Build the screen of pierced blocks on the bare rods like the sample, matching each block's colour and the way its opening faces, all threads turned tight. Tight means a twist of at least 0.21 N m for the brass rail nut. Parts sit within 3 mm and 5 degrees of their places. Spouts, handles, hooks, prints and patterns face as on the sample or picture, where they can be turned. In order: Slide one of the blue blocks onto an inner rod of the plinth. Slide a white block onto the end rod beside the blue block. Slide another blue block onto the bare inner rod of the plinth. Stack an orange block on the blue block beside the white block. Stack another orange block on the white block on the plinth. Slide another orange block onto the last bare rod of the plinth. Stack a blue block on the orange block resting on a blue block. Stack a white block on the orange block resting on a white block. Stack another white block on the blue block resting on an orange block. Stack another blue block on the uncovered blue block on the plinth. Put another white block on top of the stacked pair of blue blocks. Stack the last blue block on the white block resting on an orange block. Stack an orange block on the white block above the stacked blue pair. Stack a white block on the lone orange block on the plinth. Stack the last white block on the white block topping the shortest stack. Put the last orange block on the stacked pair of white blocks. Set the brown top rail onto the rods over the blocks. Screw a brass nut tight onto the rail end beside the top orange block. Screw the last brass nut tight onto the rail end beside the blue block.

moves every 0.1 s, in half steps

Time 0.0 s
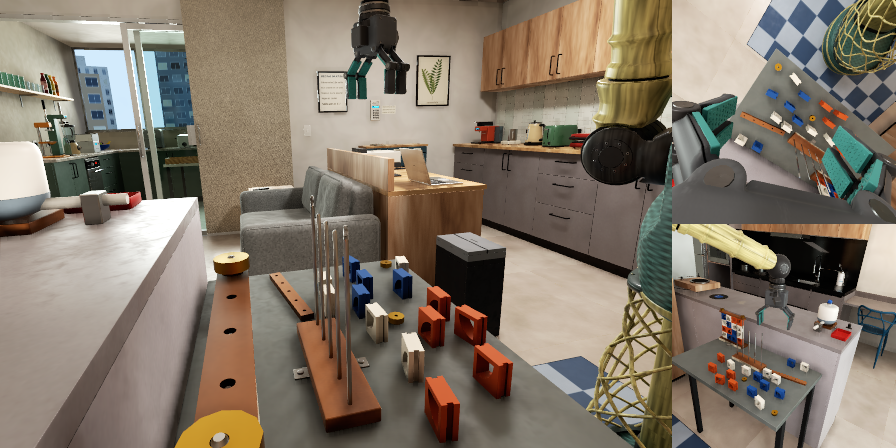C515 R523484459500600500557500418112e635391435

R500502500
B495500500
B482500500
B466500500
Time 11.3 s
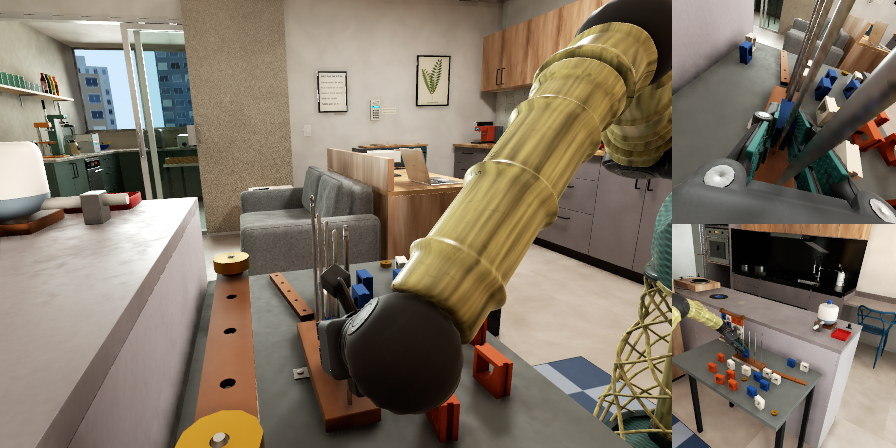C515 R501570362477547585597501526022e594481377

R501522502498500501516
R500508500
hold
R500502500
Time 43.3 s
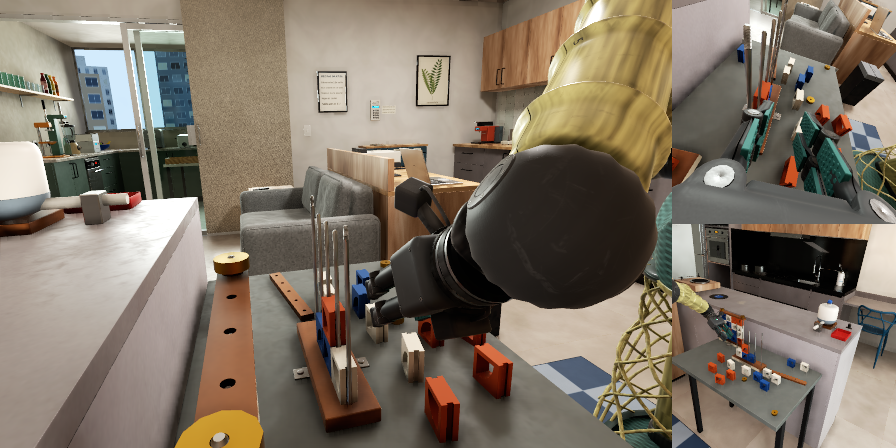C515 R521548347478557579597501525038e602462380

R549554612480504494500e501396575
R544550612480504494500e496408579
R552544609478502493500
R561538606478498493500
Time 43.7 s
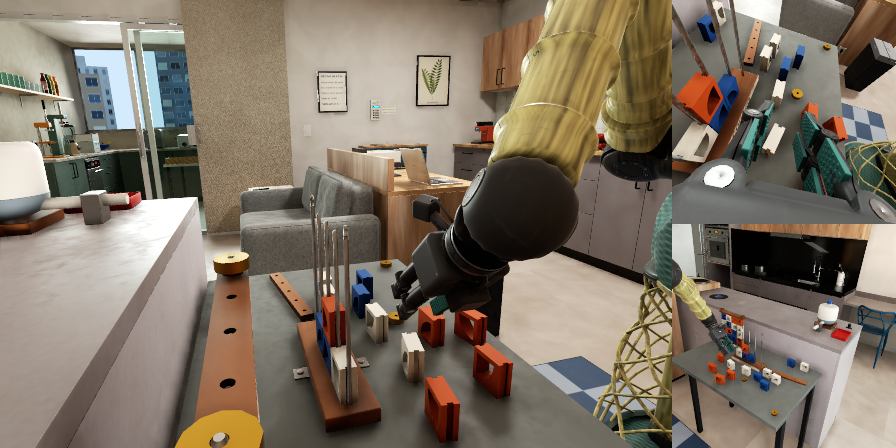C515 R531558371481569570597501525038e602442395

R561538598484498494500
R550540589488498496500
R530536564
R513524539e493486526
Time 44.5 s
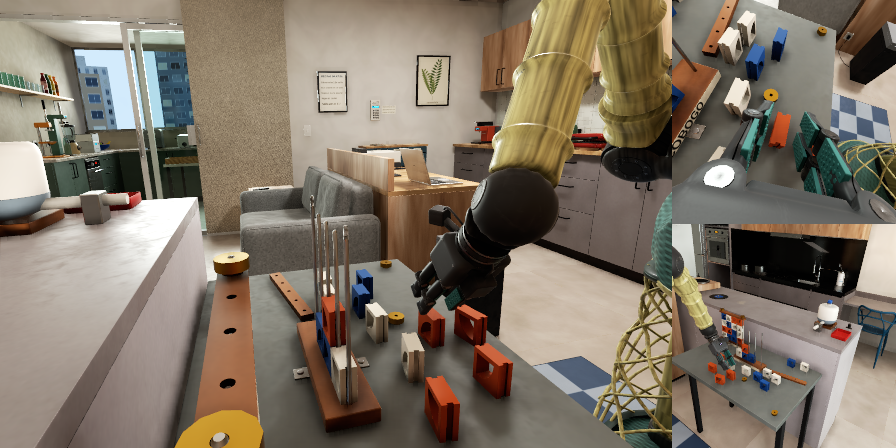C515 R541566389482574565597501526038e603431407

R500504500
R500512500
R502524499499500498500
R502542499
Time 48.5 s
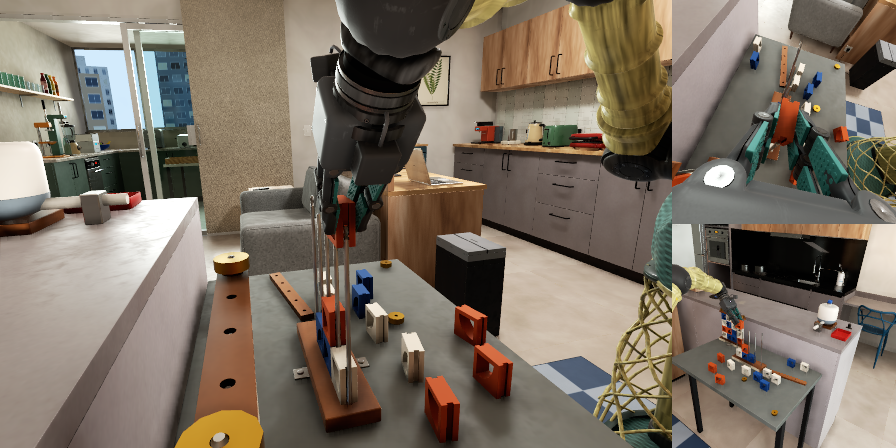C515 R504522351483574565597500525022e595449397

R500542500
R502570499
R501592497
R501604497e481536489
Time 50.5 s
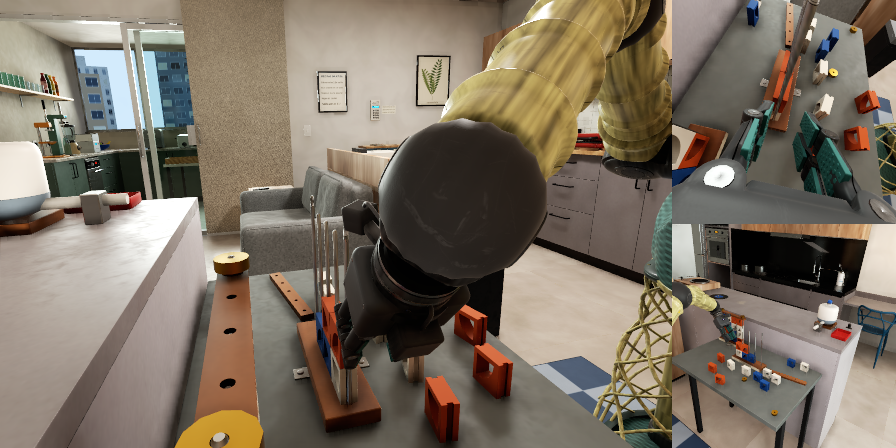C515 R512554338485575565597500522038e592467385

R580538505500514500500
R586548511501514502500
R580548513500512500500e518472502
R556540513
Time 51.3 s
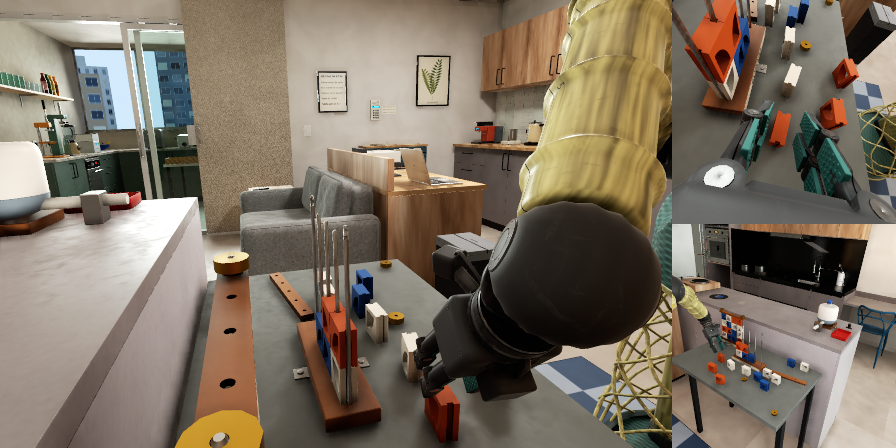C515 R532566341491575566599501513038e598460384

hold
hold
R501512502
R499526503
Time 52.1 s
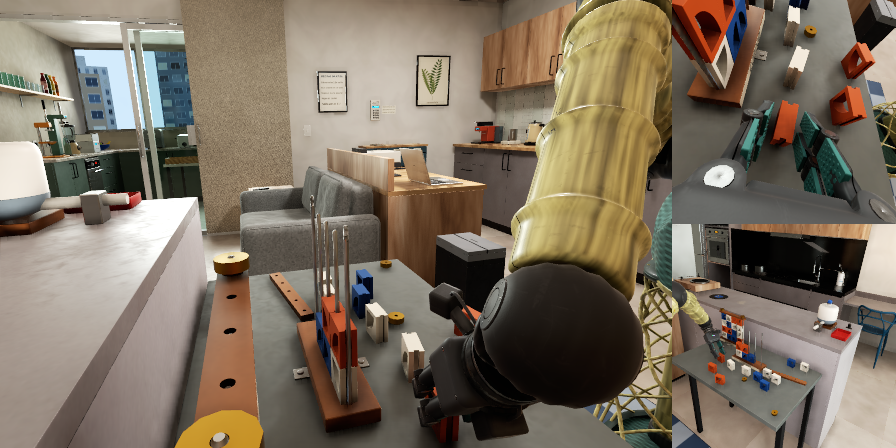C515 R532576341491574566599501512038e596466382

R500512500
R500506500
hold
R501502502
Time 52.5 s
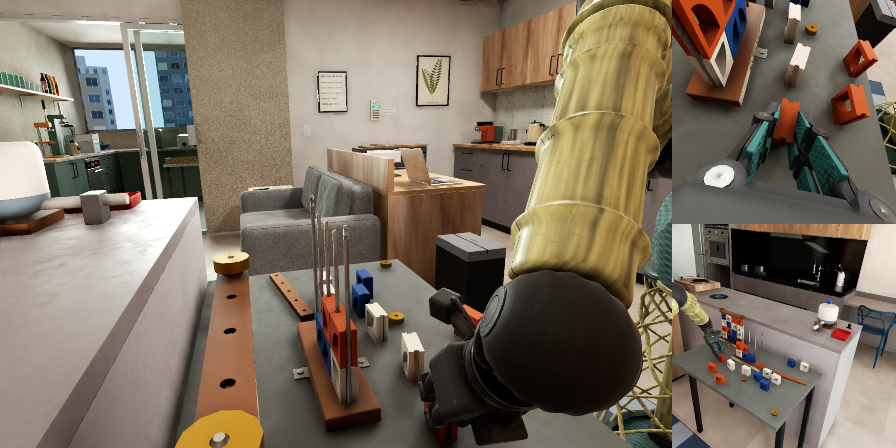C515 R532577341491574566599501512022e596467382

R501492502
R501482502500502500500
R499476506494512499500
R499476513487524499500
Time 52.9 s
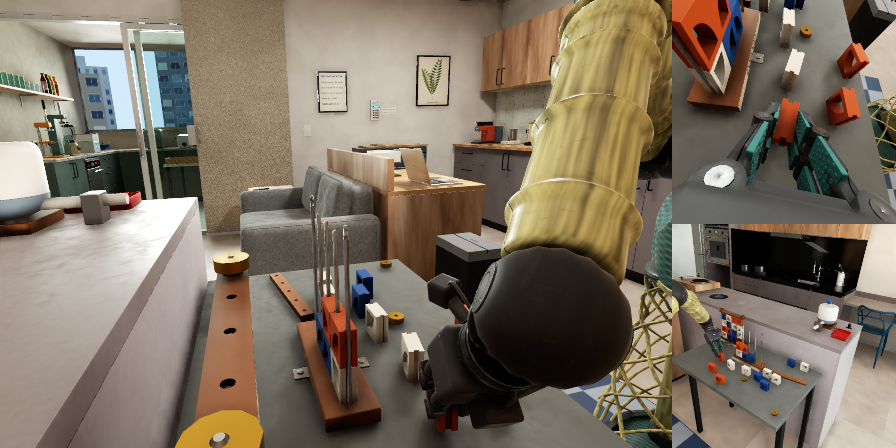C515 R532573342495576565600501507022e596464384

R496470527478540500500
R494460535473556503500
R493452538468566506500
R495454539466568510500e475422602
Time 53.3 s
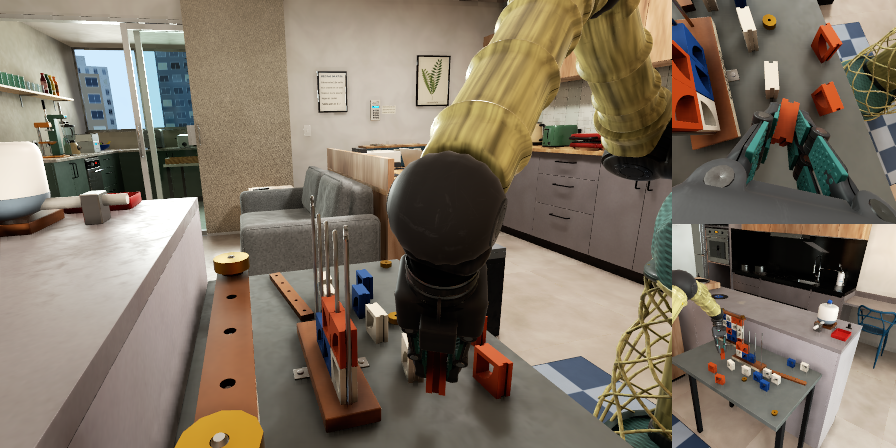C515 R531565349515588545594502466022e590454397

R492452543468570513500
R489450545474572515500
R484446549479574516500
R479444552485576517500
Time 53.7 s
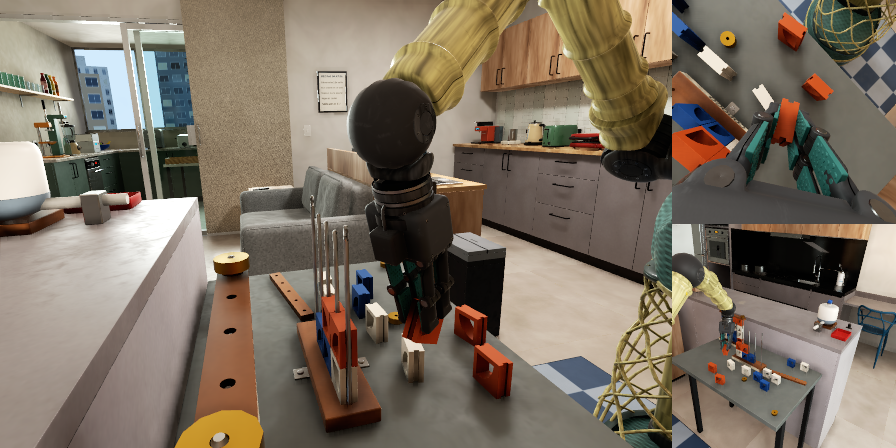C515 R528554359521596518562501422022e590437417

R474442555490576514500
R470440557495578510500
R465440561499578503500
R461440561502576496500
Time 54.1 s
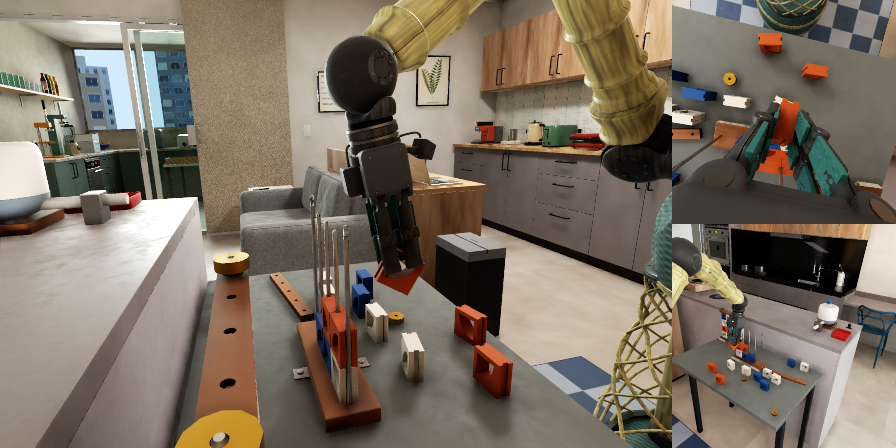C515 R522542371520598503516500401022e595426428

R459442558500576488500
R457442552498574482500
R456446545495572477500
R455448541488572474500
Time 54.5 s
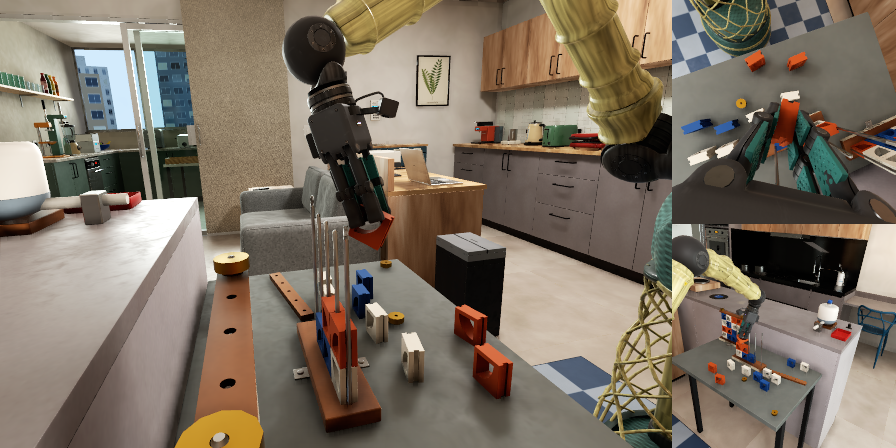C515 R512528383531594484455500411022e593424437

R455450537481570471500
R454452535476568470500
R451454532471568474500
R453458530469566477500
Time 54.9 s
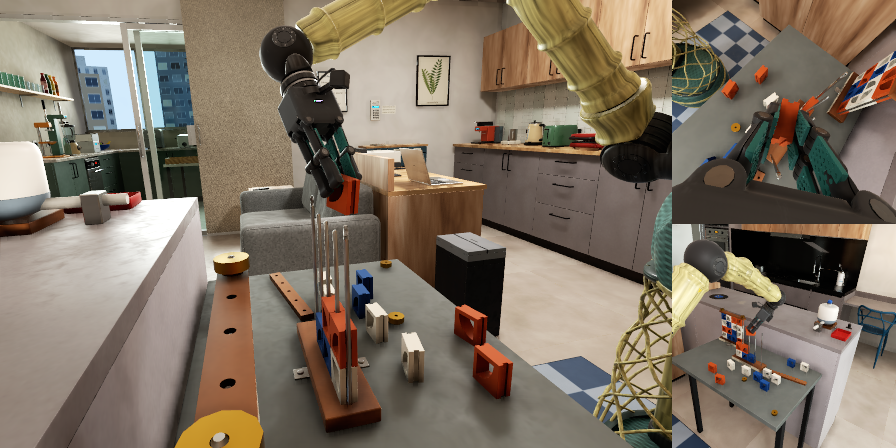C515 R501517390533581451416500445022e587425454

R456466528470558484500
R461476525474548489500
R469492518481532493500
R480504513489518498500
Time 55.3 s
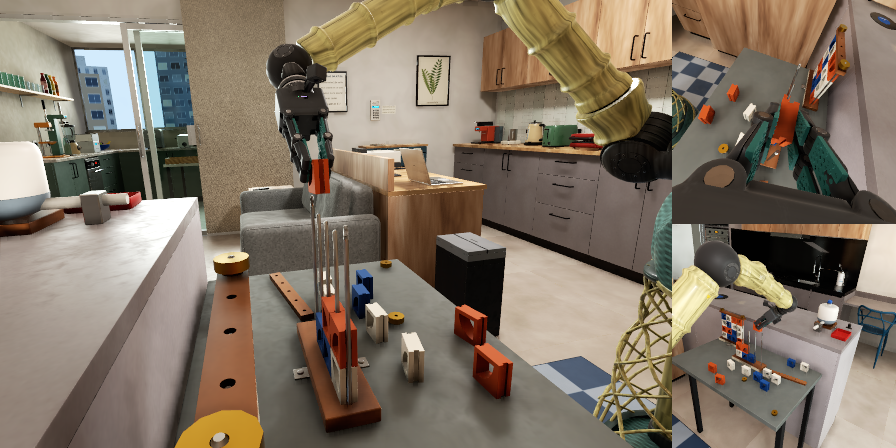C515 R493513396521568430404501473022e585425470

R490506507496508500500
R498502501
hold
R503500498500500500500
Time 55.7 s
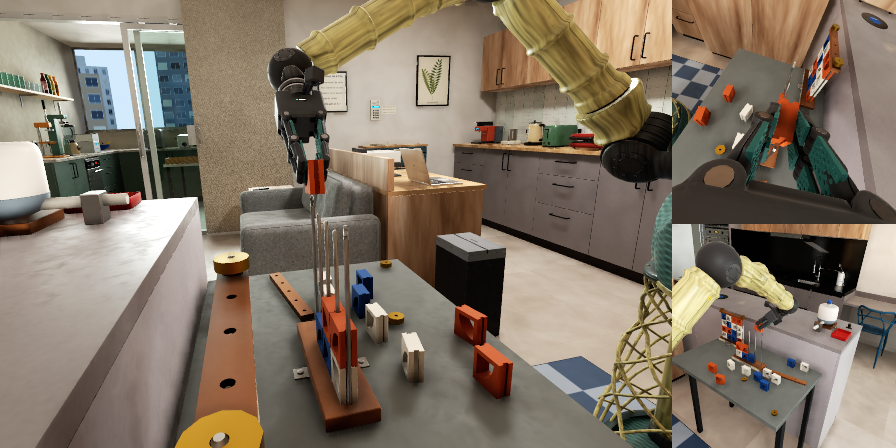C515 R492513396519567428403500475022e585425472

R502504499
R502512499
R501522497500498500500
R501528497
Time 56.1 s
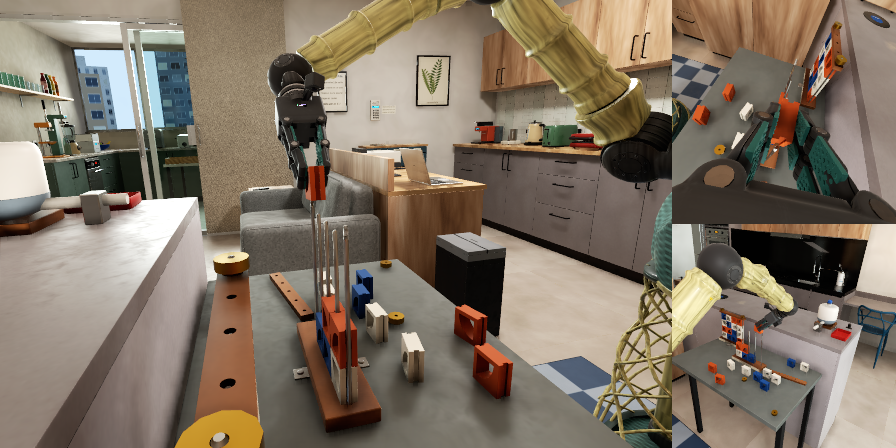C515 R492516396519567428403500474022e584426472

R502528499
R501520502506500501500
R501510502511500502500
R501508497514500503500
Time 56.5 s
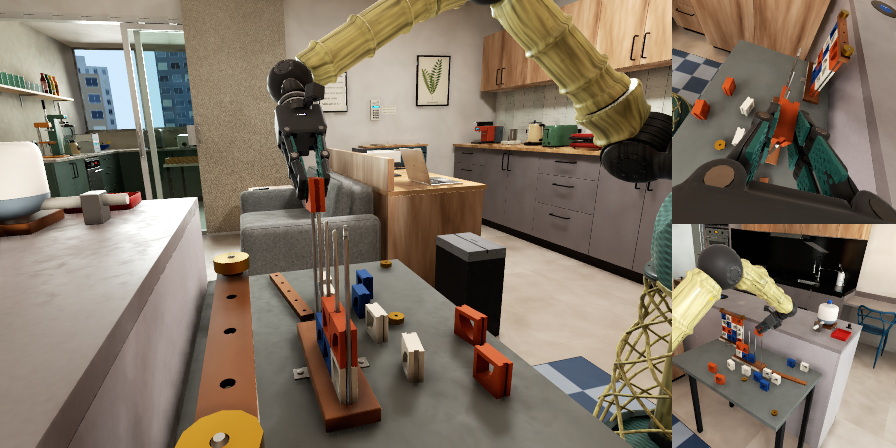C515 R492520396519571432403501474022e584427469

R502512496512500504500
R502526499508500502500
R503542501
R500572500
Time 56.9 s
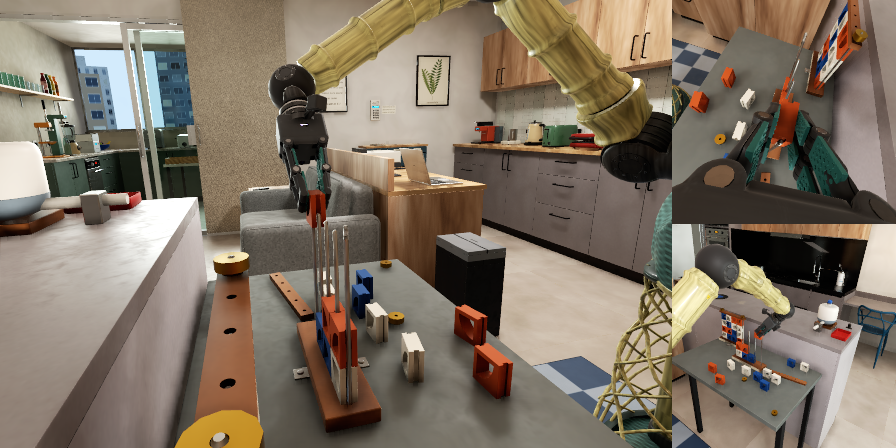C515 R492527396518574435403501474022e583427465

R500594500500500500500
R500608500
R500610500
R503610501
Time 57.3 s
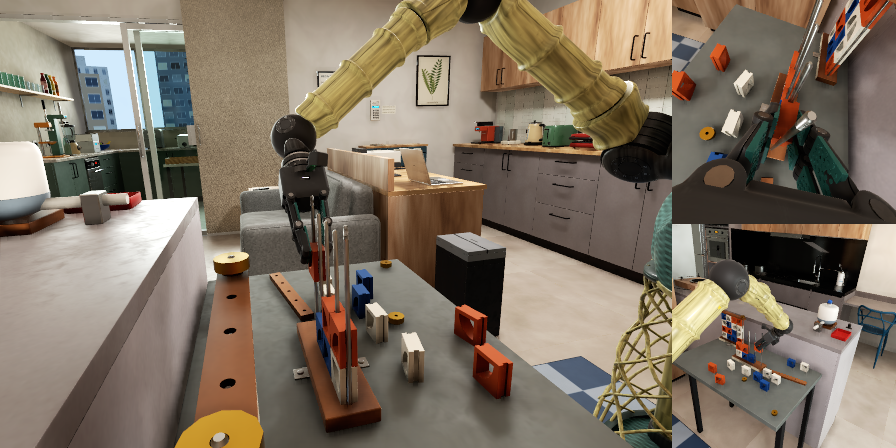C515 R492550396518574436403501474022e575437465

R502606499
R500598500
R502586499
R502560499
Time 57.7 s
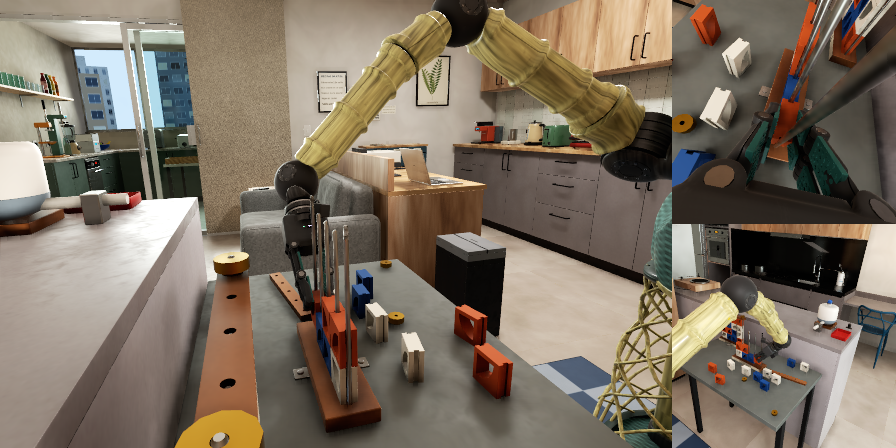C515 R492570396518574435403501474022e567448465

R502532499501500502516
R502512499
hold
hold
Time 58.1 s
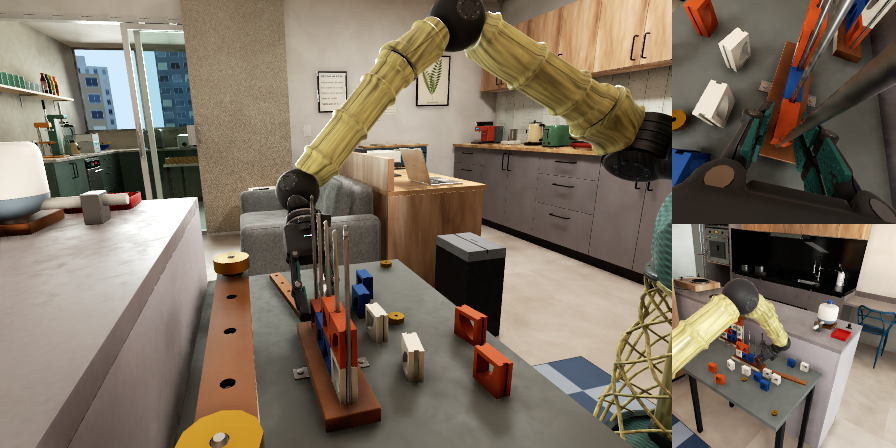C515 R492572396518575436403500474038e565450465

R499498503
R498488511
R494474523
R490458540
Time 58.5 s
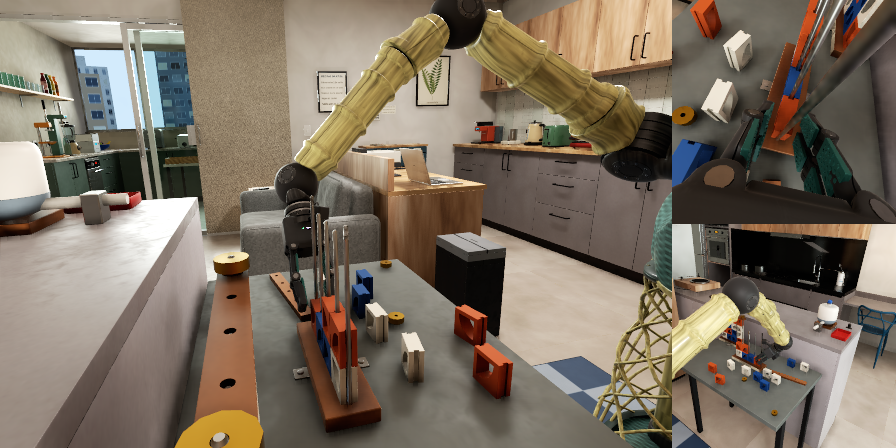C515 R491568399518575436403500474038e566449466

R489448553
R501458557508500502500
R516476558520498506500
R537494569538496511500
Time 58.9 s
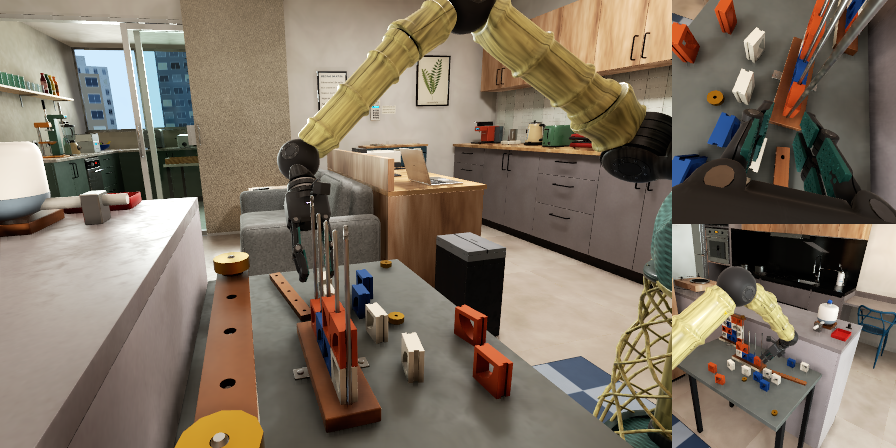C515 R492561412516581443404500473038e572440469

R554504584552496514500e573418407
R565510586559500517500
R567514581561504517500e586436372
R566522572556504516500e580456377
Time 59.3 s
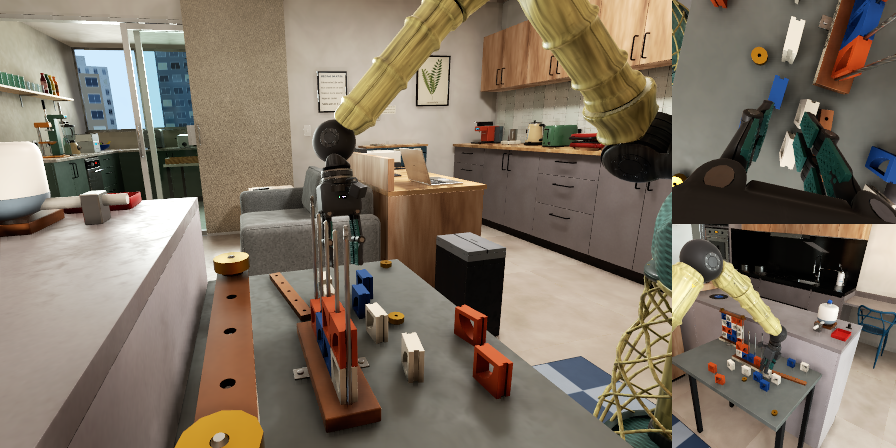C515 R504563428506597476403499474038e587425449

R565528560546502513500
R551528538532500508500
R534524519518500502500
R517518508
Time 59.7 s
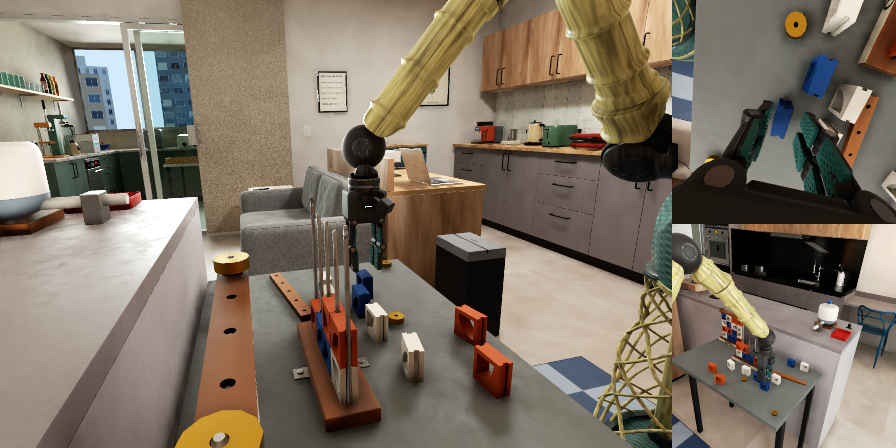C515 R515568437499600499403499475038e596423432

hold
hold
hold
hold
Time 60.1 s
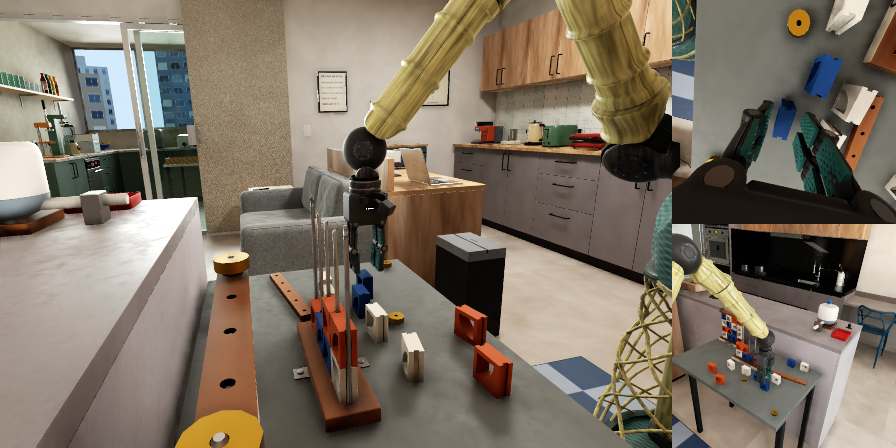C515 R515568437499600500403499475038e596423431

R499518498
R499534498
R499540498
R501534497500500500475
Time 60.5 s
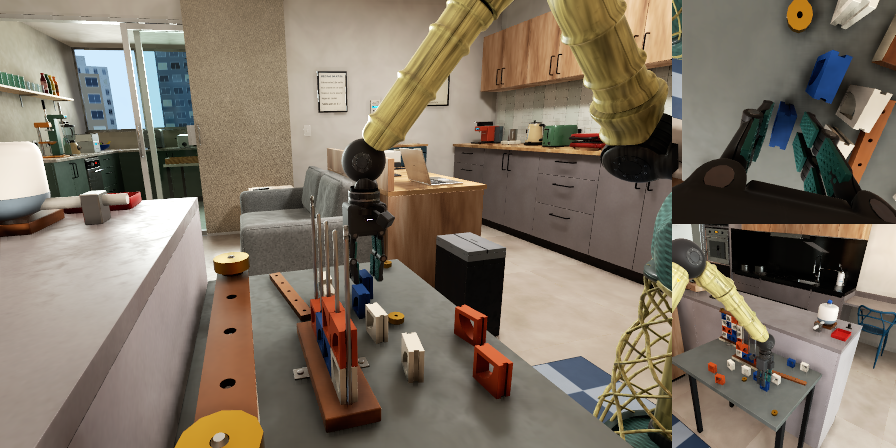C515 R515575437500600500403500475038e593426430

R502520499
hold
hold
R502498499
R502484499
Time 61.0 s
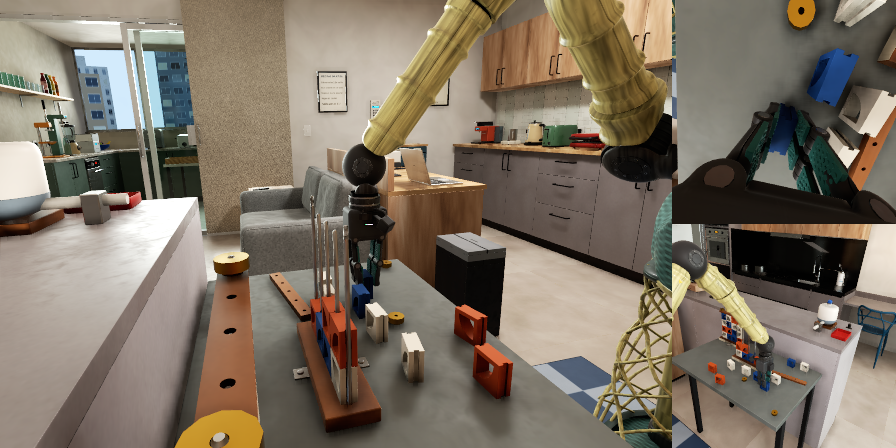C515 R515576437500600500403500475022e592427430

R502466499
R501450497
R500442493
R497432473
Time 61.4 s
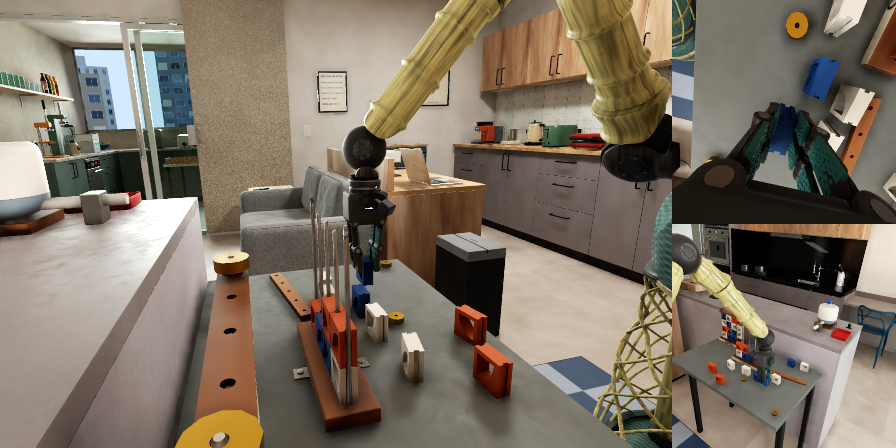C515 R515566436499600500403499475022e598423430

R493424452
R489416431
R487414421
R487416413
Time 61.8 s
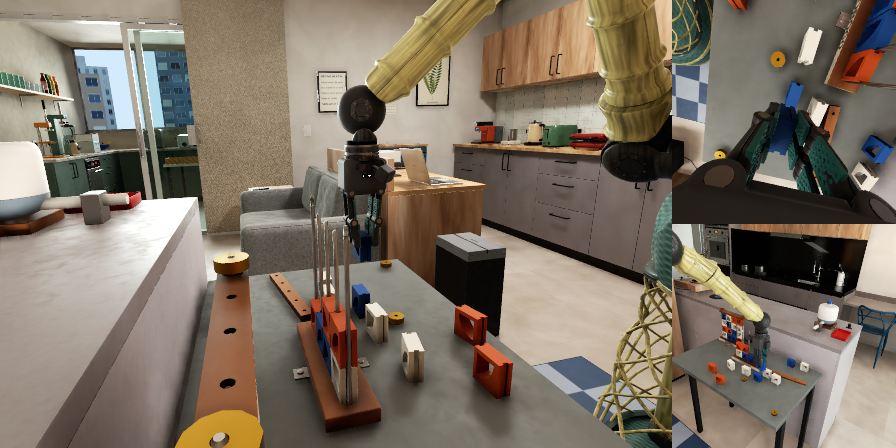C515 R513551425499600500403500475022e608418422

R488422408501500502500
R491430401503500501500
R491436398503500501500
R487440396
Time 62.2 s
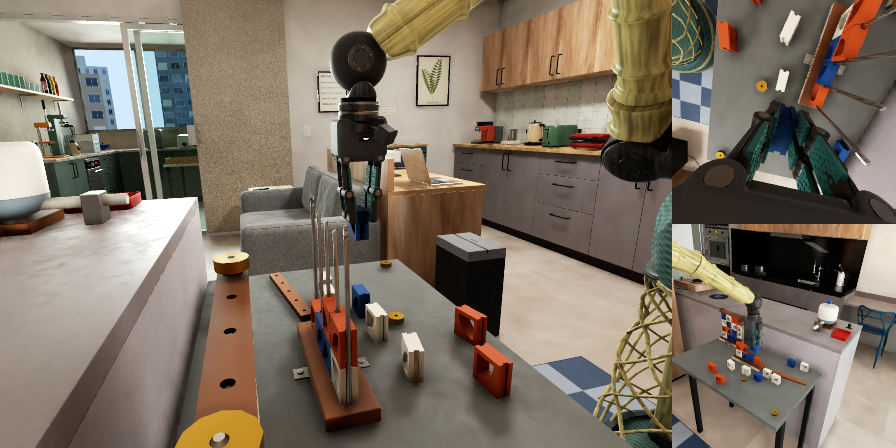C515 R511534405499600502403500475022e616419411

R486440397
R481440398
R475442399497500499500
R468460406
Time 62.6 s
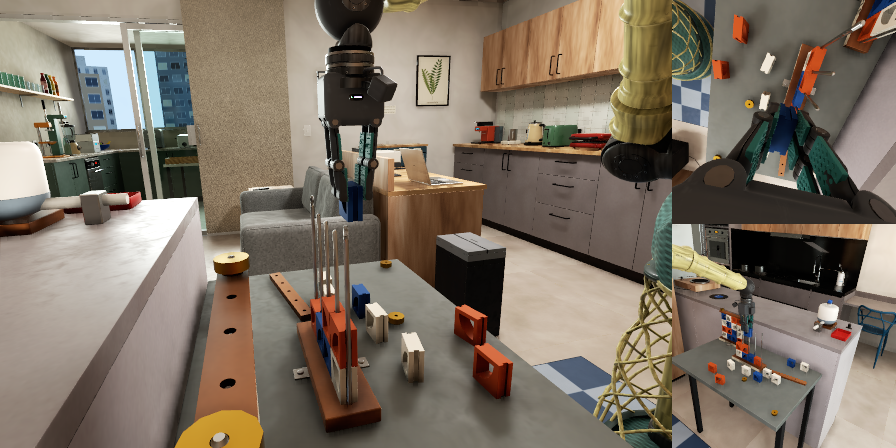C515 R506519380499600502403500475022e618423403

R466478417496500500500
R471498440
R481506467497500499500
R491508487
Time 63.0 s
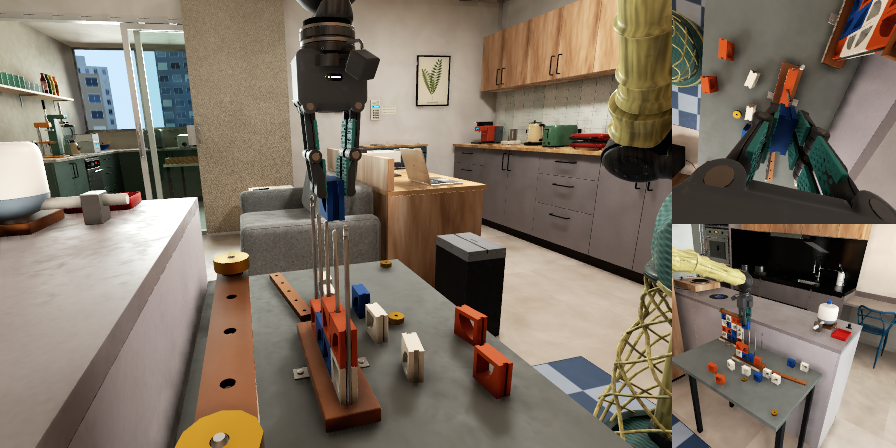C515 R500516366500600500403500475022e612430400

hold
hold
hold
R503508501
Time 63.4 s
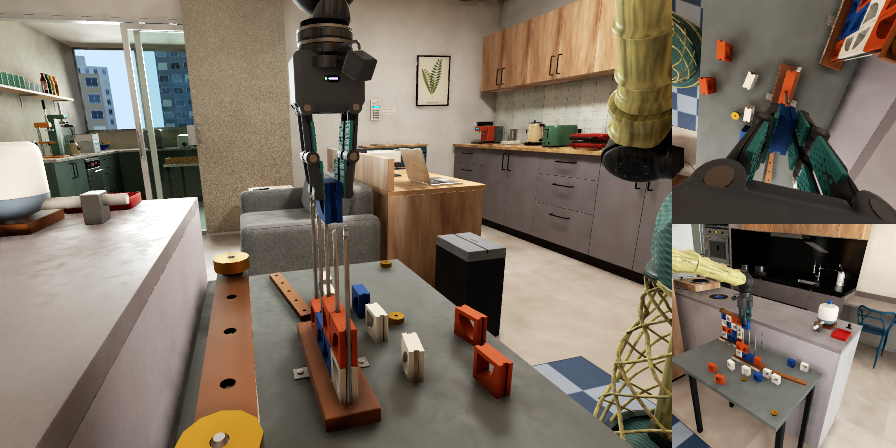C515 R500517366500600500403500475022e611430400

R502514499
R502516499500498500500
R500518500
R500532500
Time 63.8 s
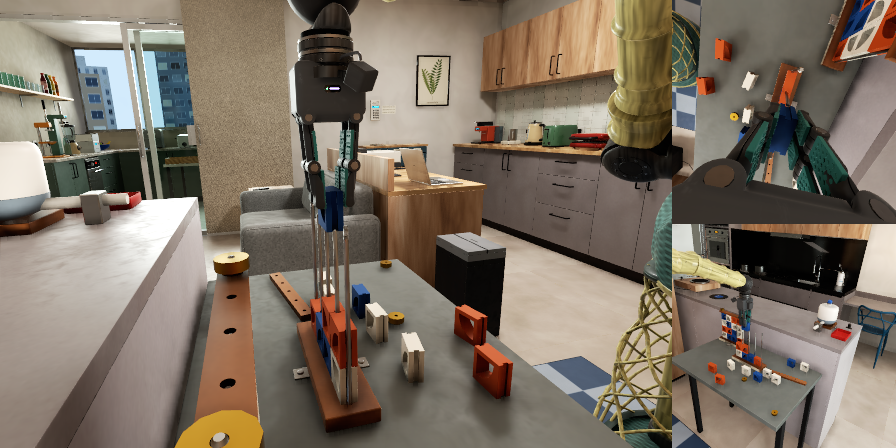C515 R500520366500600500403500474022e611431400

R500552500
R500576500
R500592500
R500590500
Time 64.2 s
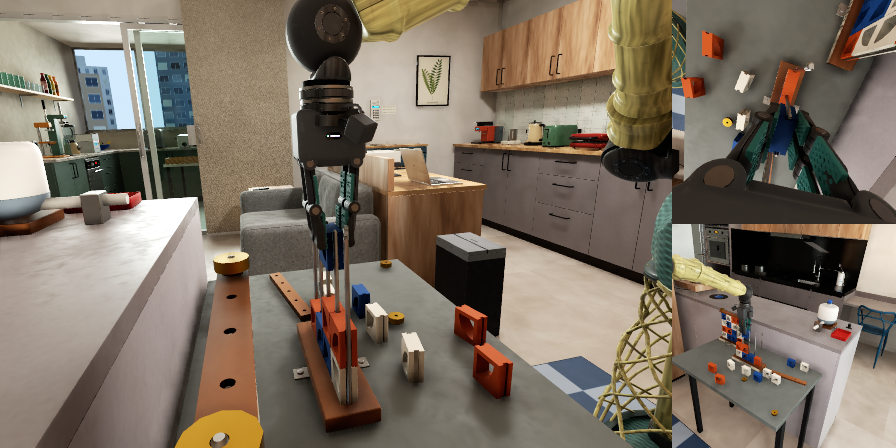C515 R500535366500600500403500475022e608435397

R502574499
R503550501
R500528500499500503516
R500512500
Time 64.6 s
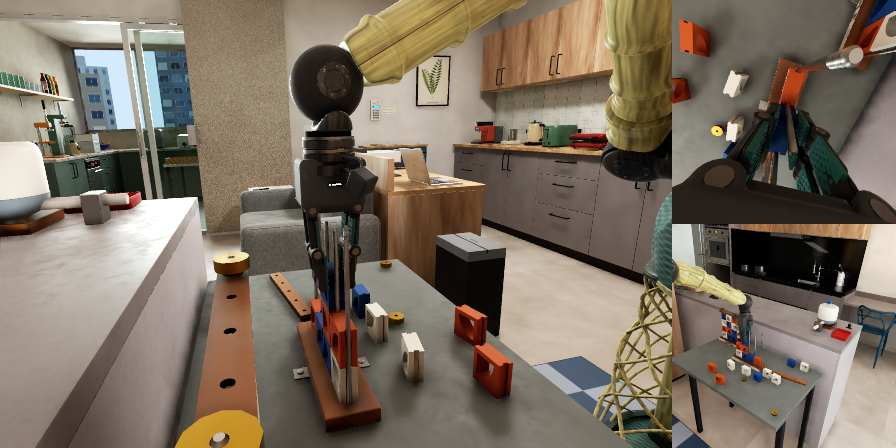C515 R500546366499600500403499475023e605439396

R503504501500500500500
hold
R500498500
R500482500
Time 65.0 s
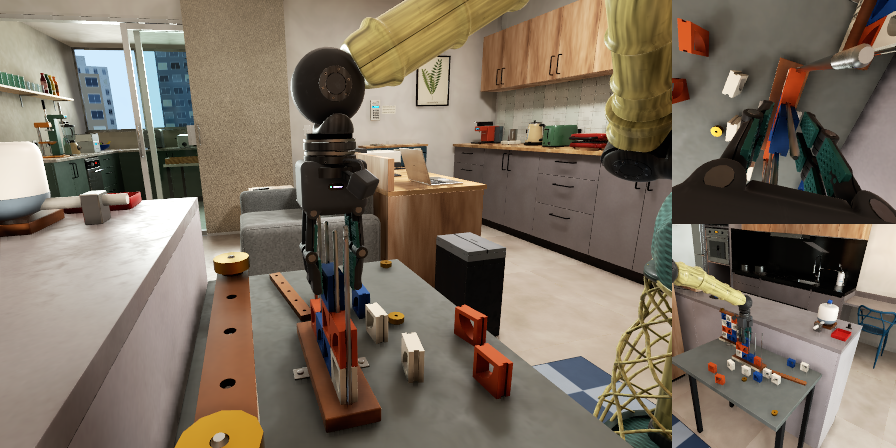C515 R500546366499600500403499475038e605439396

R500460500
R500426500
R500402500
R497408502
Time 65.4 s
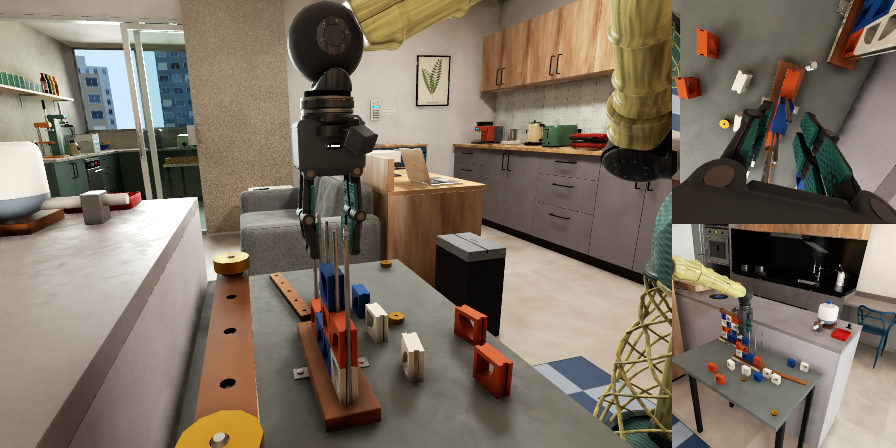C515 R500532366499600500403499475038e609434398

R489432509
R466462529
R444484553502500499500
R425508575
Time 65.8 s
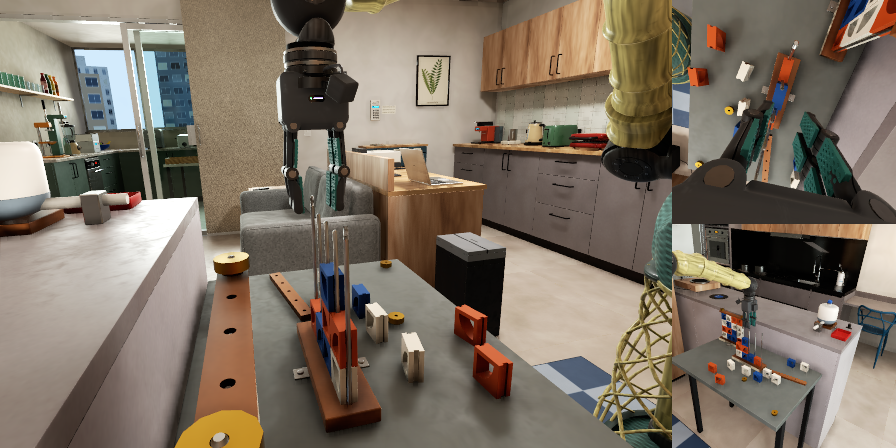C515 R493521372499600500403499475038e605432403

R414526584
R415540589
R420548590501500502494
R426556588498500501500
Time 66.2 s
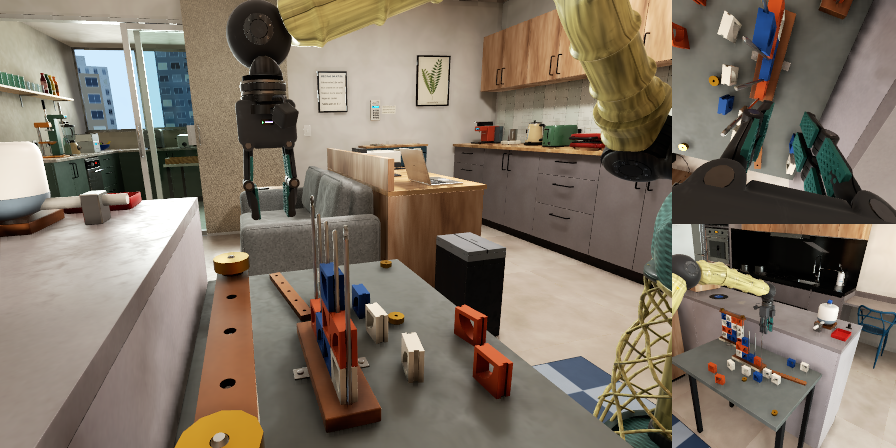C515 R477527389500600501403500474038e589440413

R432564587
R435570590498500501500
R436570589498500501500
R436566589
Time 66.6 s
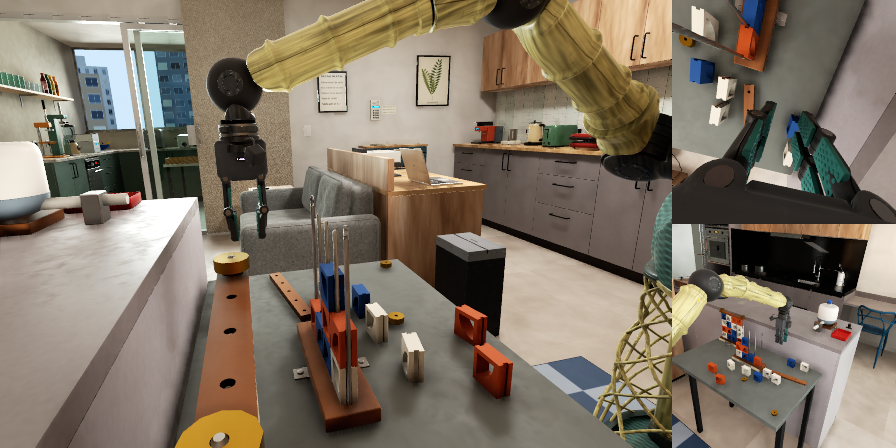C515 R462540408500600499403500474032e575451425

R435566587
R434568586
R434570586
R440568577501500502500
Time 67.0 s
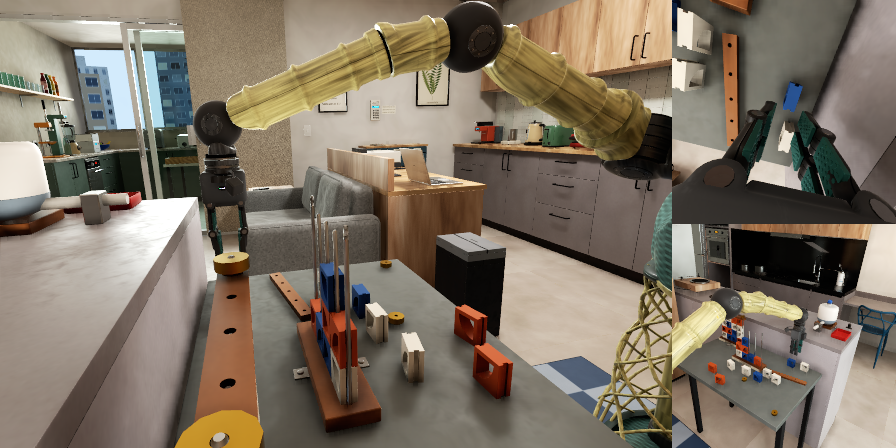C515 R446557429500600499403500475032e562467437

R451564565
R467550541
R483534521
R495516508
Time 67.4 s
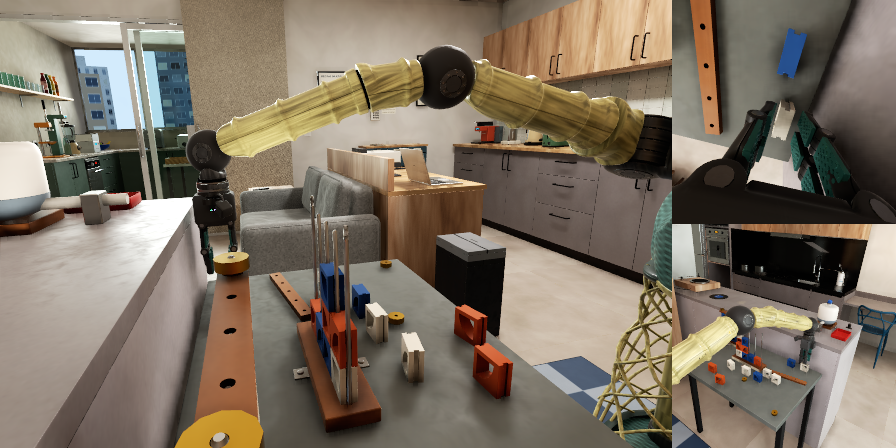C515 R438568440500600499403500475032e555480444

R500504500501500502500
hold
hold
hold
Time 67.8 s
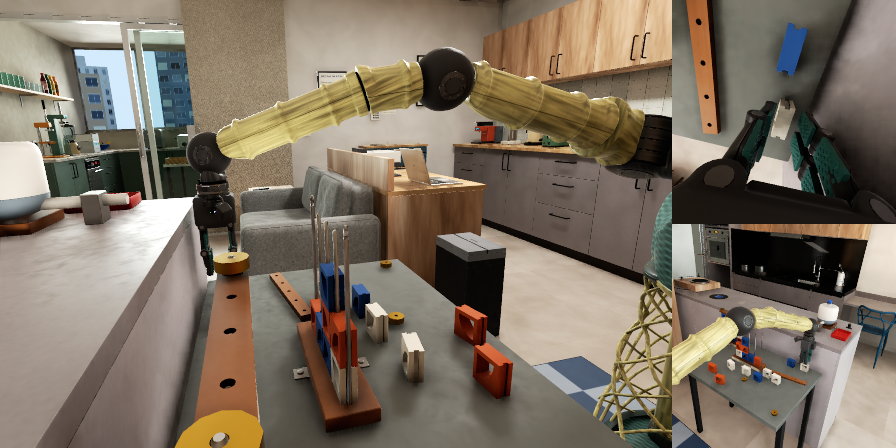C515 R438568440500600500403500475032e555481444

hold
R503498498
hold
hold
